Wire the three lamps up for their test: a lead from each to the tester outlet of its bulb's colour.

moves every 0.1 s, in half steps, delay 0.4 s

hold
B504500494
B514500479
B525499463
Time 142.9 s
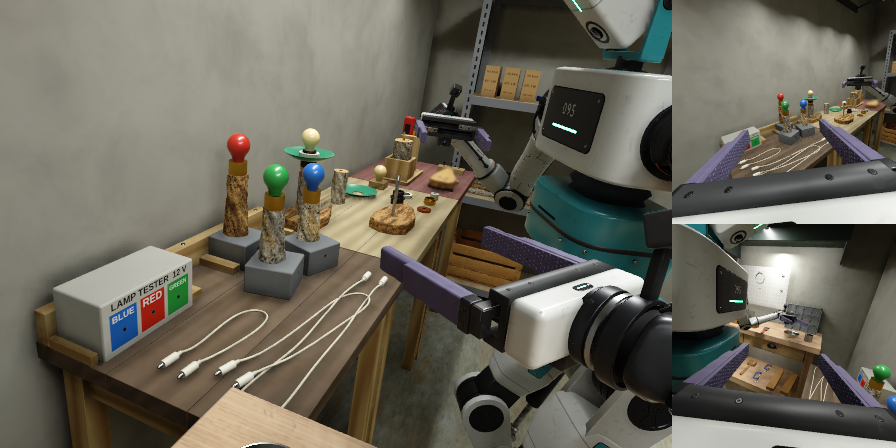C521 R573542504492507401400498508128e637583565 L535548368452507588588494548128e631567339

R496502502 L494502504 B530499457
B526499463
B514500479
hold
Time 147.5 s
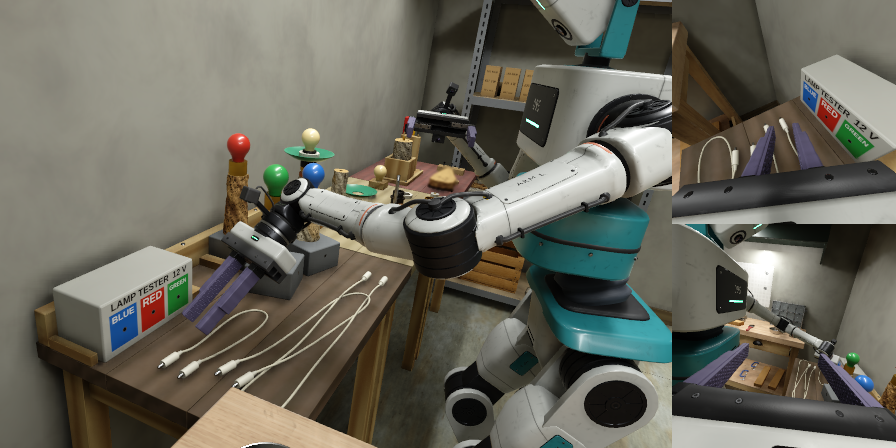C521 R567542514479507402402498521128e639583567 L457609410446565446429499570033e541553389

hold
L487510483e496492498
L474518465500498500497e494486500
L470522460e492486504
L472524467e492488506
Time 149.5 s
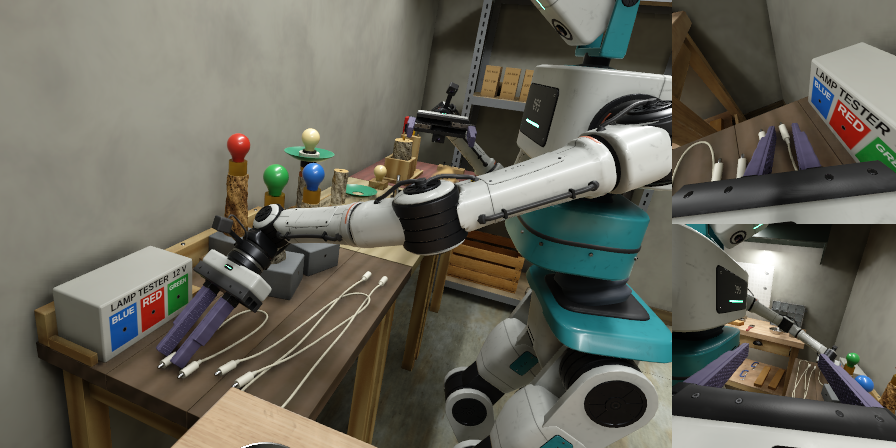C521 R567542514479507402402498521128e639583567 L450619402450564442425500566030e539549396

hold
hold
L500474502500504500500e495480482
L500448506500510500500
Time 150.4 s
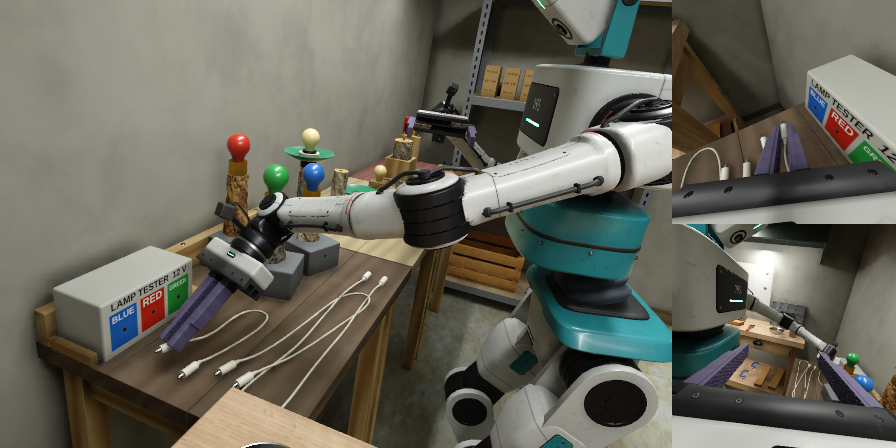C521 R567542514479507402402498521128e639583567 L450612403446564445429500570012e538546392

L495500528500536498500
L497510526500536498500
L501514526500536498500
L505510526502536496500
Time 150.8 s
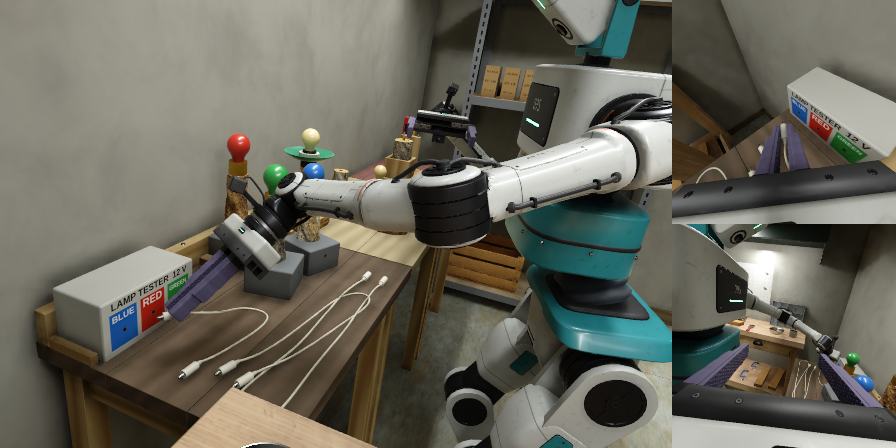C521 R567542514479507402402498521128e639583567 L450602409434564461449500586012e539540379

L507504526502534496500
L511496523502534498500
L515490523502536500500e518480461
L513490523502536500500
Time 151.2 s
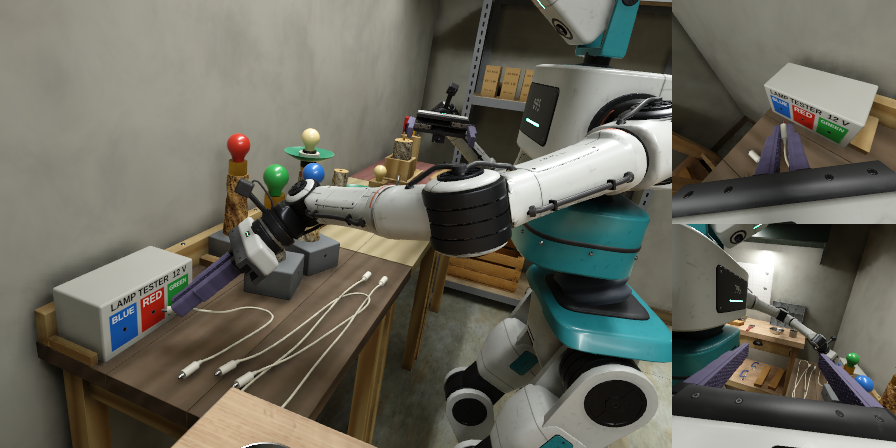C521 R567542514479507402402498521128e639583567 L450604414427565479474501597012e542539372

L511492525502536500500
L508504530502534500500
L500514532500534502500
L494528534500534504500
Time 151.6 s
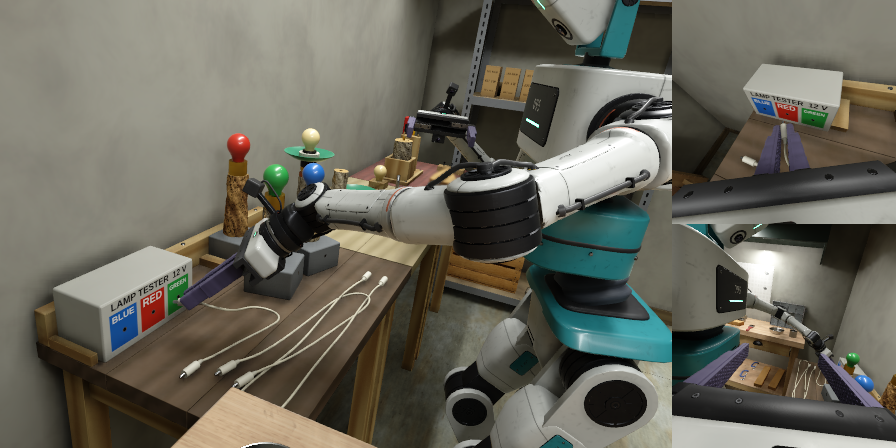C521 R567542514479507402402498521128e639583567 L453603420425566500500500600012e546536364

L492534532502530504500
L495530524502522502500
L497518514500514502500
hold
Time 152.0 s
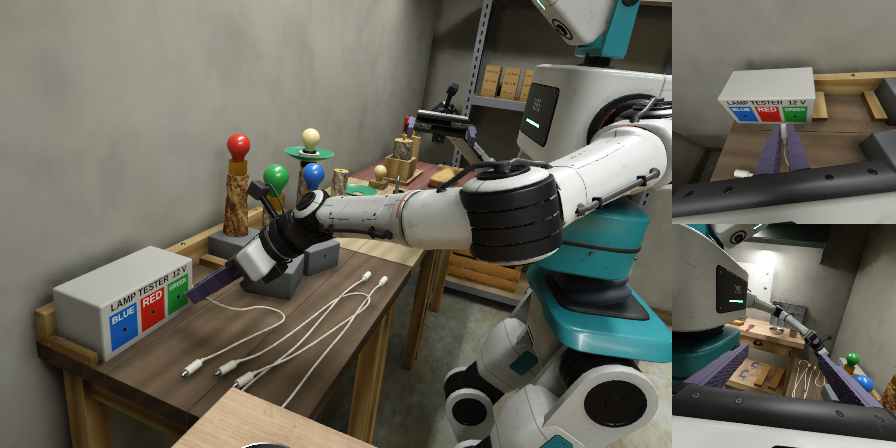C521 R567542514479507402402498521128e639583567 L453604426427566520527500596012e548535359

L498502502
hold
L500500500
hold
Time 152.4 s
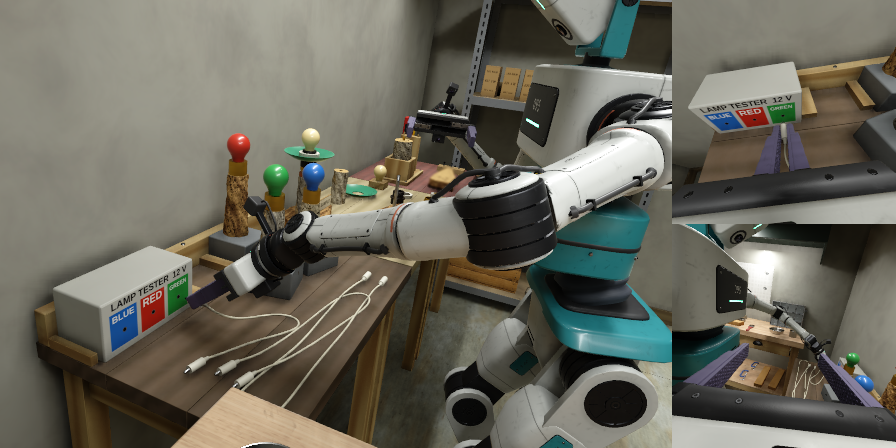C521 R567542514479507402402498521128e639583567 L452610431430564531541500591012e548537361

L490500503
L480498507
L480498509
L482498507e487492517
L482498509500500502500
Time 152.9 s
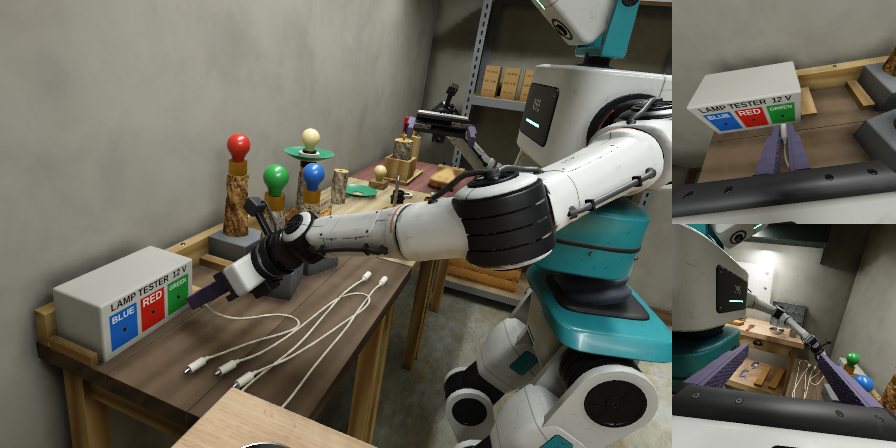C521 R567542514479507402402498521128e639583567 L452610431430564531540500591012e548537361

L480494509502500504500
L477492511504500506500
L473490513502500508500
L475488513502500508500
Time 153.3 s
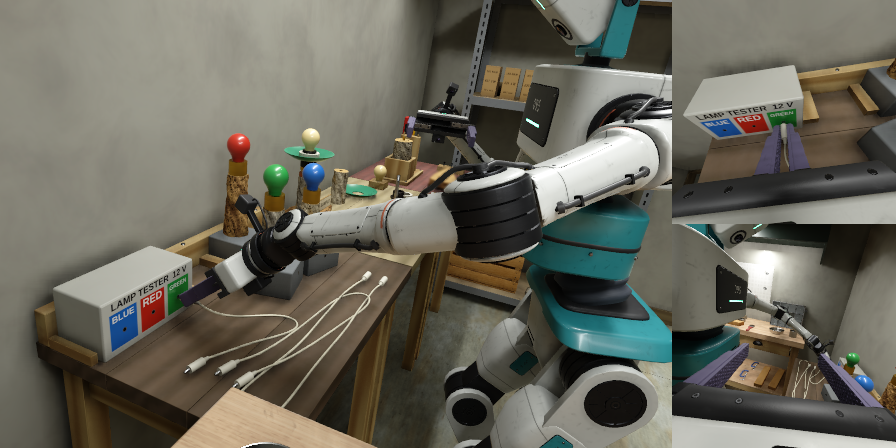C521 R567542514479507402402498521128e639583567 L448610433430565531540500591012e545536364

L477488511
hold
hold
L486490507502500504500
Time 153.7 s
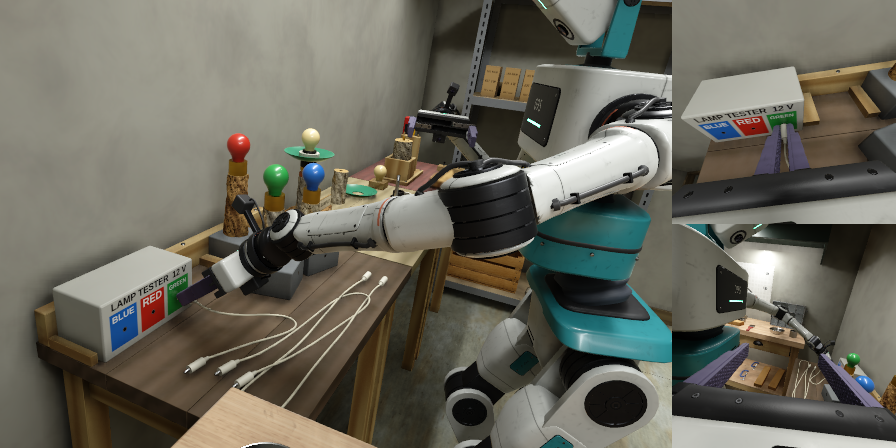C521 R567542514479507402402498521128e639583567 L447610433430564531540500592012e544536366

L494494502500500502500
L498496500500500500500
L502498498
L502498500500500500500
hold
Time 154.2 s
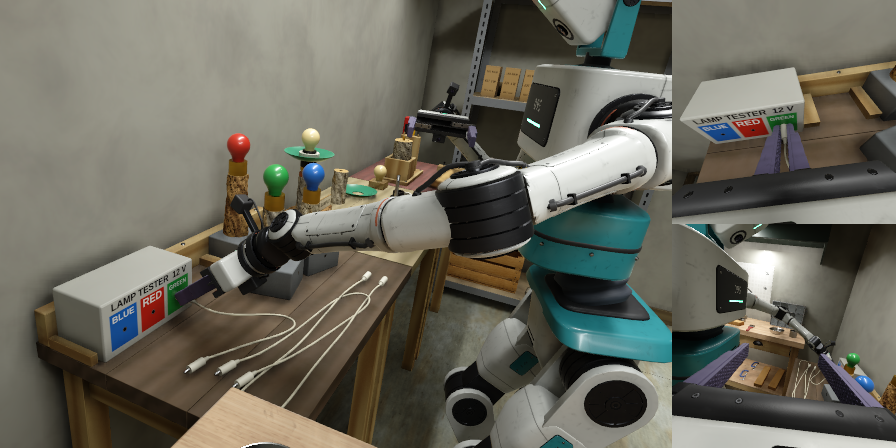C521 R567542514479507402402498521128e639583567 L447610434430564531540500592012e544536366

hold
L502498498500500500513
hold
hold
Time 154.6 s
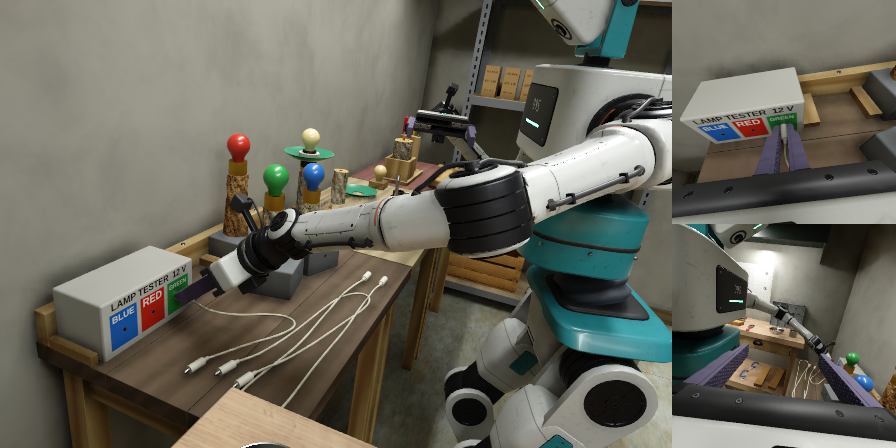C521 R567542514479507402402498521128e639583567 L447610434430564531540500592012e544536366

hold
R496500498500502500494 L504498500
R476504493504506496500 L520484493
R453508486508514492485 L535470484500498500500
R431510480511522487500 L533468474500486498500e518482467
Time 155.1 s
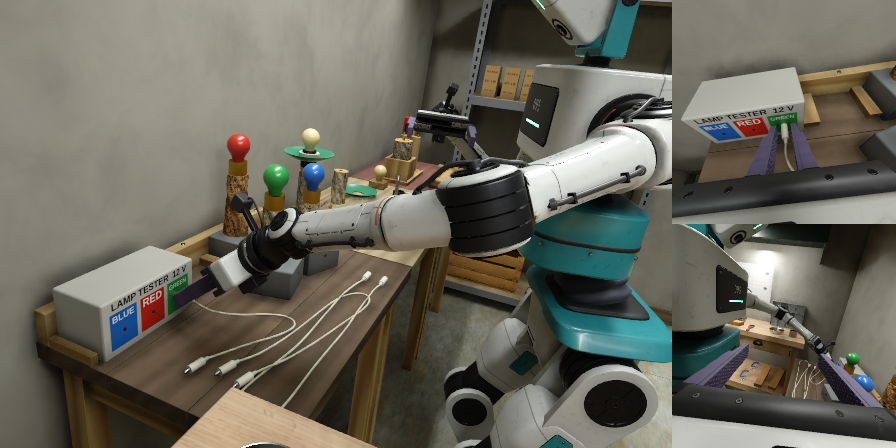C521 R567542514479507402402498521128e639583567 L447610433430564531540500592025e544536366

R417510478515526483476 L527476473502474496503
R411508481515528483500 L517488473502468494500
R413504483515528483467 L509498476502466494500
R415500480515528483500 L505502476500466494500
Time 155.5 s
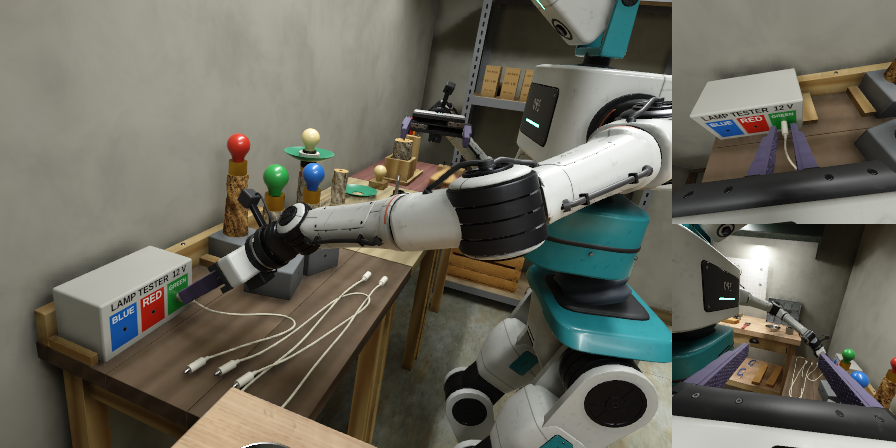C521 R561543512474511404403500526128e637582568 L451606432430564530539500592025e547535361

R417496478517528483475e425458528 L507504478500464496500
R422494472517530485500e415460514 L509506478502464496500
R426492464515530485496 L509506476502464496504
R431492452515530485500 L509502476500464494500
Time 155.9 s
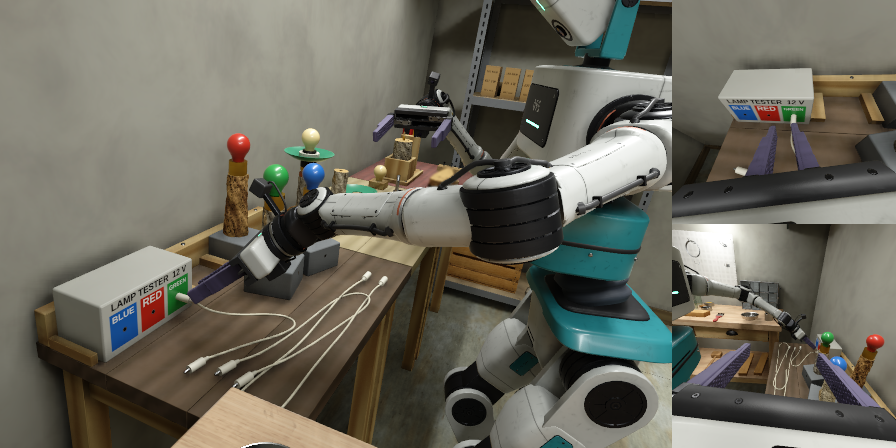C521 R541544507457527414412509547101e623574578 L455603425427567512515498599028e548535360

R435494443515530487500 L509498478500466494500
R441502435515530487500 L511494477500466496500
R446512429515530487500 L511490477502464496500
R448526427515532487500e403482415 L511490477502464496500
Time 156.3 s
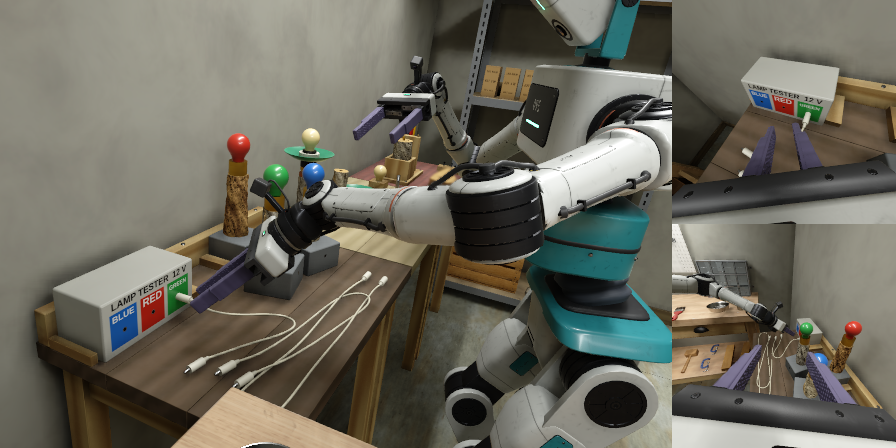C521 R526543502446541426423512563083e608567580 L457604420428569496491497600032e546537364

R450540429515532489500 L511490477500464496500
R453558438513530489500 L511496479500466496500
R453572452512530491500 L511502479502466496500
R454584468512530493500 L513512479502464494500e486502535
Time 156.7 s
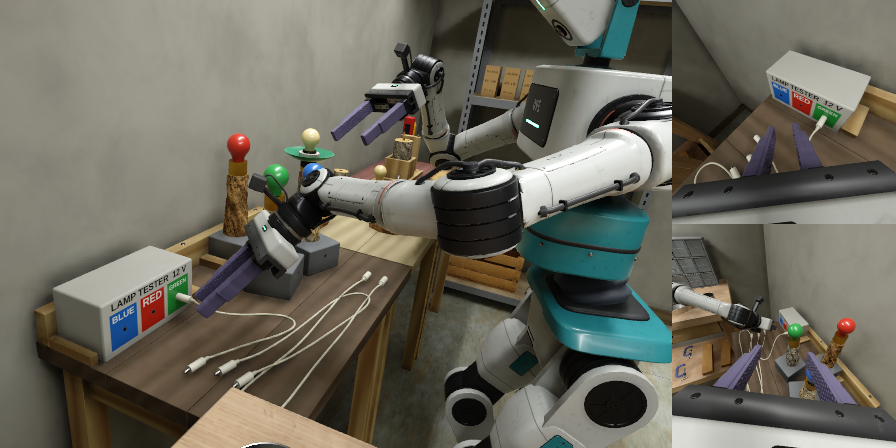C521 R512544488437555445440511579083e584560570 L459603415434572478465497594032e543537369

R457592480510528493500 L513520479502464494500
R462592492508526494500e491502474 L513528481500466496500
R466584498508522494500e486480495 L513534483500470496500
R474562503506516496500e488478501 L507524488500480498500
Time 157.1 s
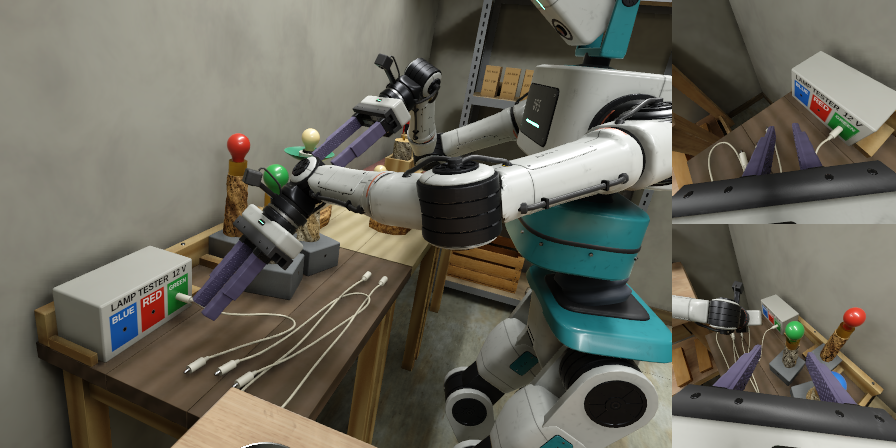C521 R501556475432565467461506592083e570558552 L461602410445574462441498581032e540538375

R486538503502508498500e494488502 L504514492500488500500
R496516500e498496502 L504508498
hold
R500500500500500500500
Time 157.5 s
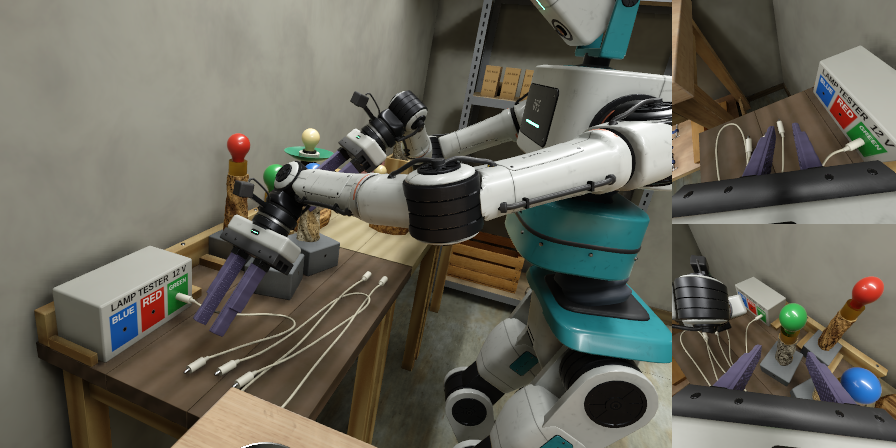C521 R493575473430570485480501598083e567558546 L464608406459576450422500563032e538541383

hold
R498504500
R484518497
R468532494e496498492 L498502496
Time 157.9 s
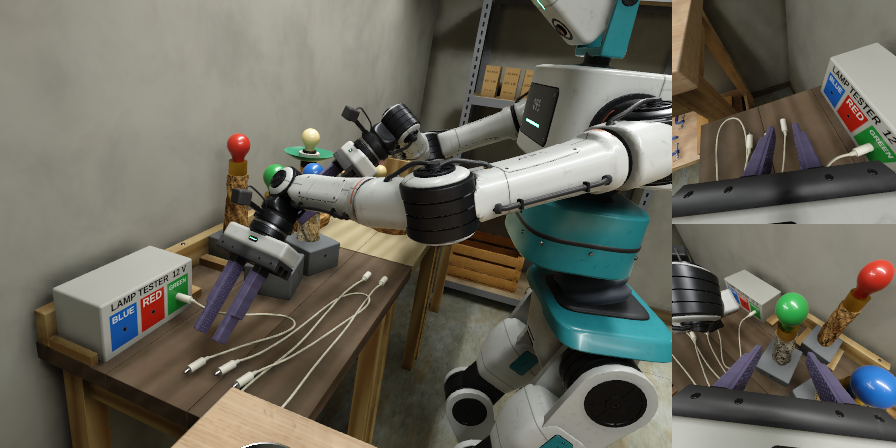C521 R491580473430571488483500599083e567557546 L465610405462576448419500559032e538542385

R462540492e493494490 L491516486500498498500
R460540492 L487530477500496498500
R462540492 L487534477502496500500
R464538494e493496486 L489532481
R472528495e492488492 L493524486500498500500
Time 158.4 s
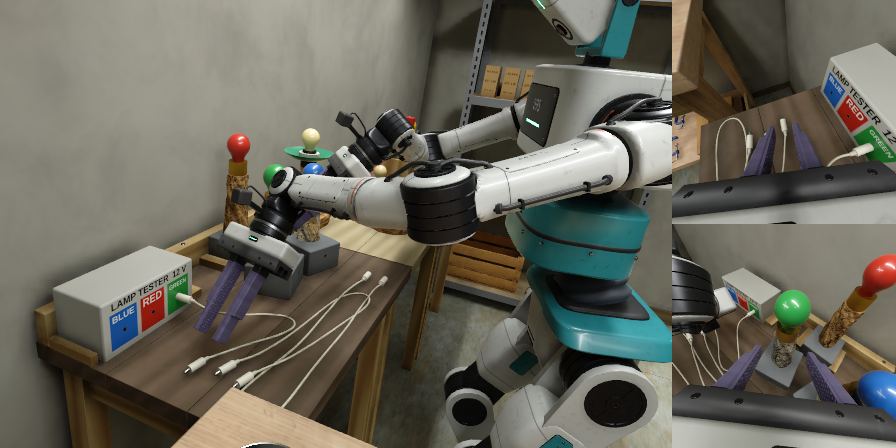C521 R487584473430571488484500599083e566557545 L464610405462576448419500559032e538542385

R482516497e492488496 L496516494
R492508498 L498508498
hold
hold
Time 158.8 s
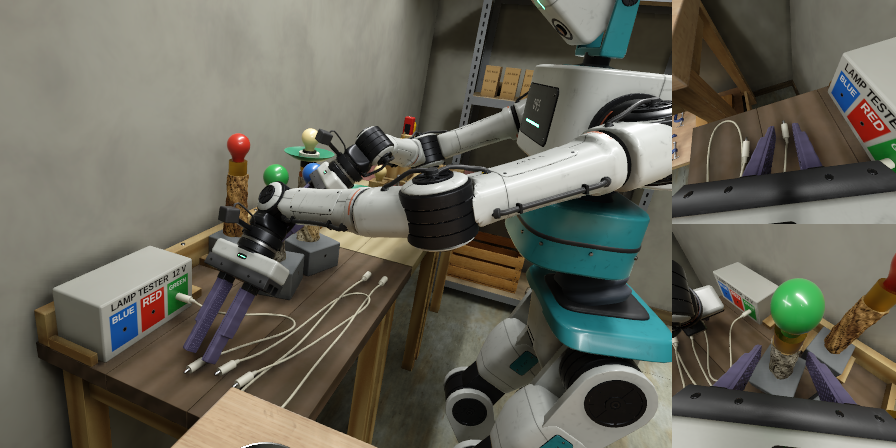C521 R478593471430571489483500599083e565556542 L462617400464577447418500557032e538544386

R500500500500500500460 L500500500500500502468
R500500502500500500460
R500500500500500500460 L500500500500500500500
L500500500
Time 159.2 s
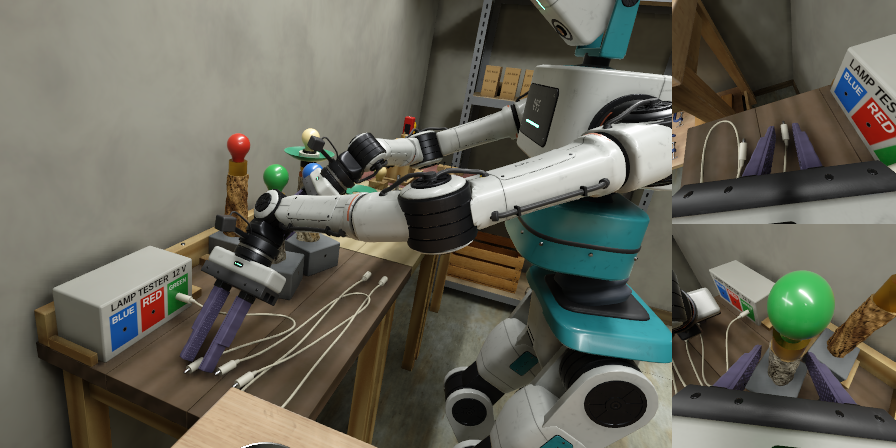C521 R476595471430571488483500599083e564555541 L461619399464577447417500556032e538545387

hold
R500500500500500500460
R500500500500500500460
R500500500500500500490
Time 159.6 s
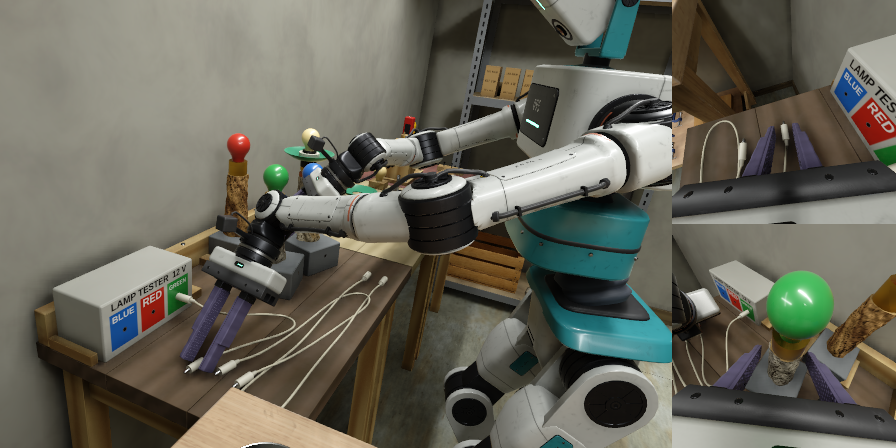C521 R476595471430571488483500599079e564555541 L461619399464576447417500556032e539545387

R500500500500500500490
R500500500500500500490
hold
hold
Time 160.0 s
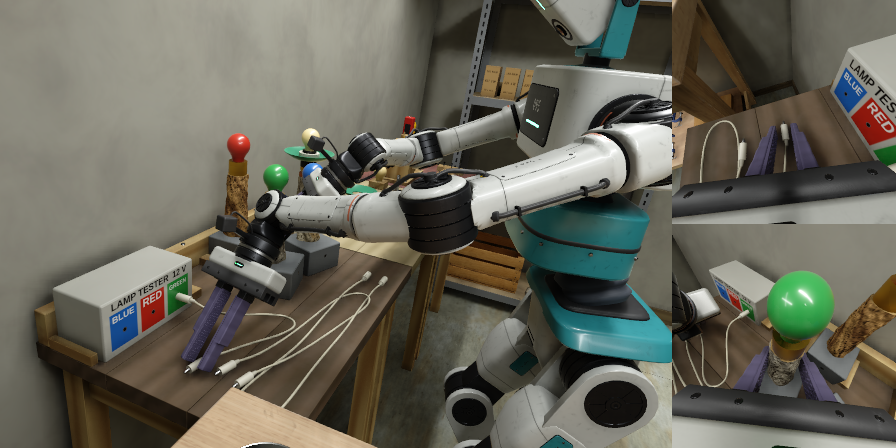C521 R476595471430571488483500599051e564555541 L461619399464577447417500556015e539545387

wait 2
R499498488 L506474506502504500500
R501494474 L513446511506508502500
R502494460e487484473 L523432525512518505500
R501494450e483476473 L534436536516526507500
R502498458498500500500e489484475 L536448542516530507500
R502500468 L531466548518532505500
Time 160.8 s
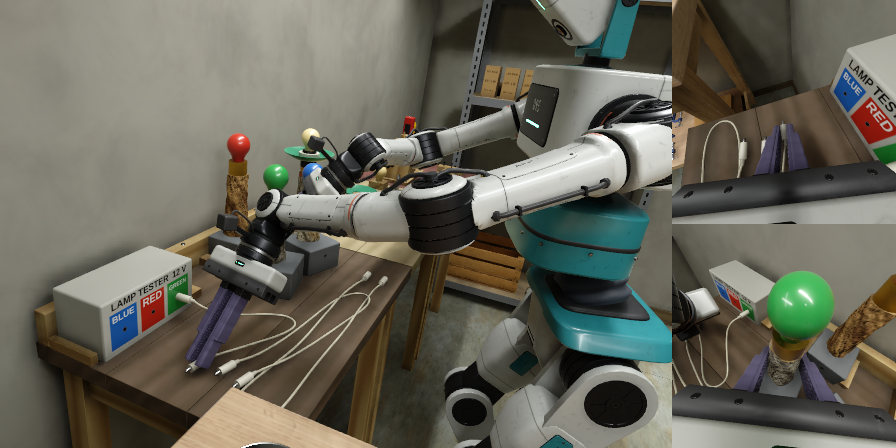C521 R476595471430571489484500599051e564555541 L462617400463577448418500557011e539544385

R503500480 L529488553518532505500
L531504552518532505500
L535510552520532505500
L541514550520532505500
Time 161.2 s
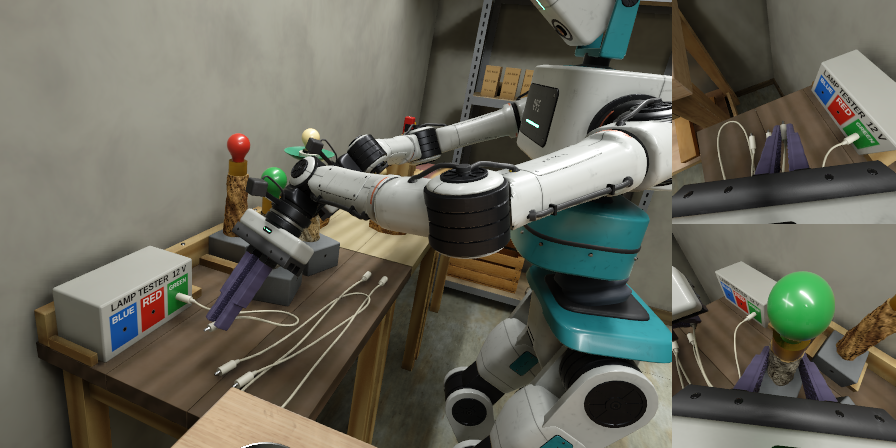C521 R476595464430571489484500599051e561551535 L468603407451579464430489570011e543538370

L550512545520532505500
L560506543520530503500
L568496542520530503500e542490454
L572490542520532505500e546486454
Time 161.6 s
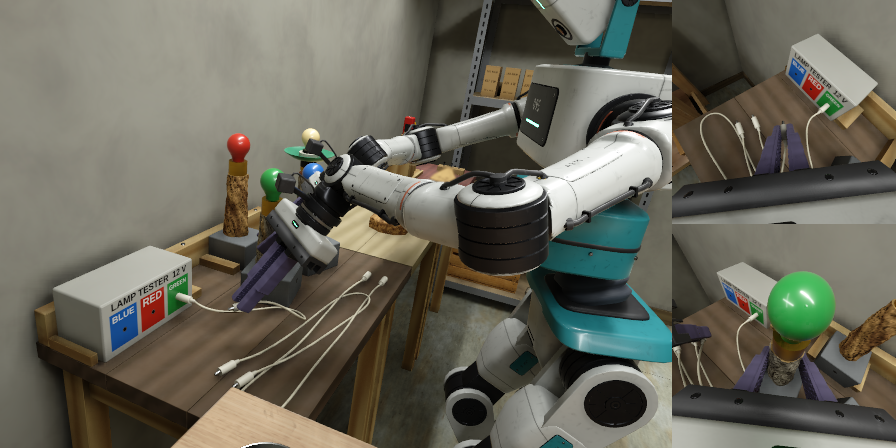C521 R476595463430571490485500599051e561551534 L475602419442581488449475583011e549538360

L572488544520532507500e546488458
L565492551520530507500
L551504559520530509500
L536516568521528511500
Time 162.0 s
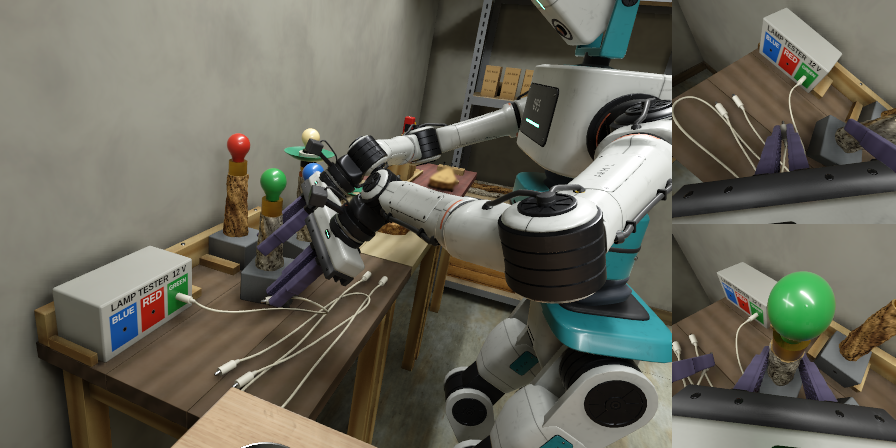C521 R476595463430571490485500599051e561551534 L488603429440578514471461587011e557538350

L518532575521528511500
L504540576519526511500
L499534556512518507500e503554522
L496520532506510504500e509546516
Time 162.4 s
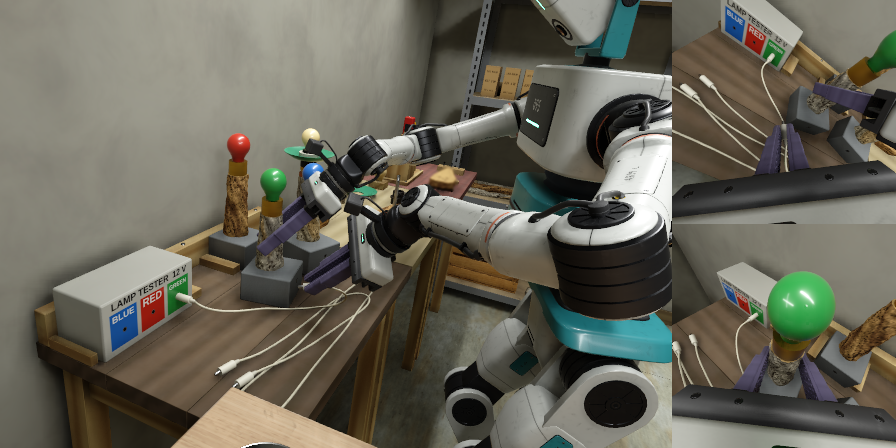C521 R476595463430571490485500599051e561551534 L502602440441571540494447584011e566538343

L497510512504504502500e506524508
hold
hold
hold
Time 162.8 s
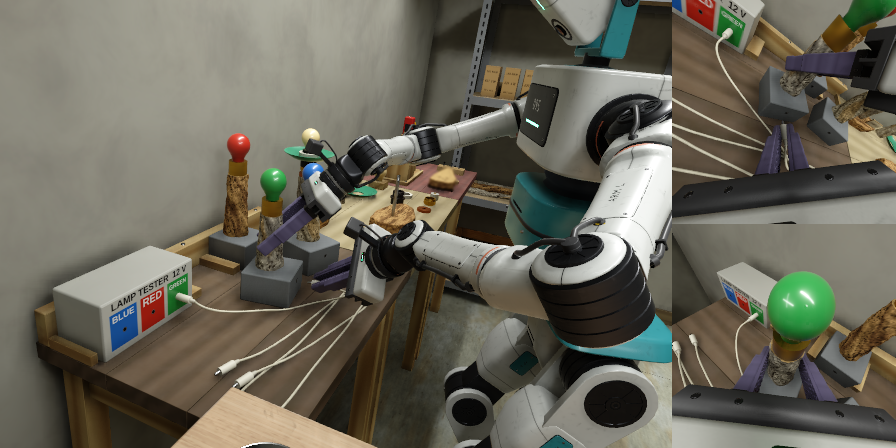C521 R476595463430571490485500599051e561551534 L505610456446560559513436576011e566550348

L490500507
L481500513
L481500511e493512514
L484500505e498512508
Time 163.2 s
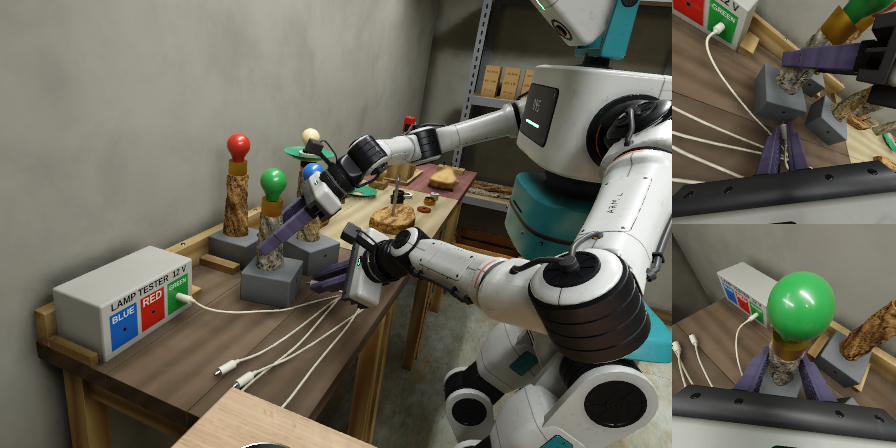C521 R476595463430571490485500599051e561551534 L504610457446559561514436575011e567551348

L484500501
L480500501500500502500
L478498501500498502500
L476496501500496504500
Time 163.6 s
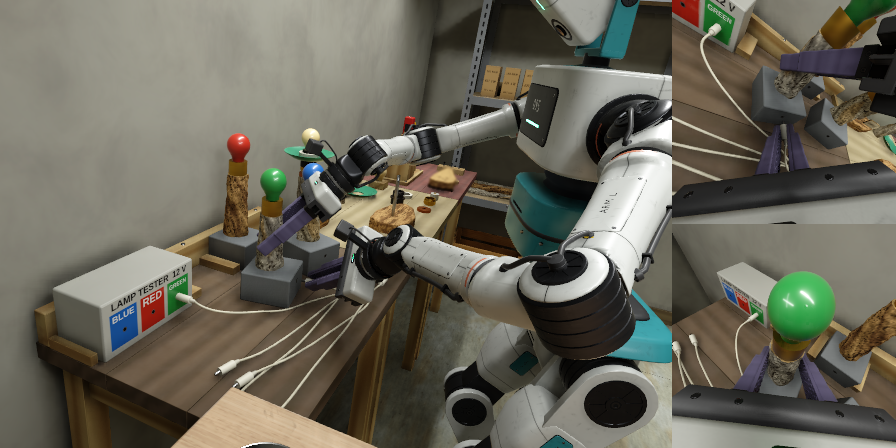C521 R476595463430571490485500599051e561551534 L501610459446559561514436575011e565552350

L468496502500496506500e501518512
L462494502500496508500e503522514
L468494502
L474492499500494508500
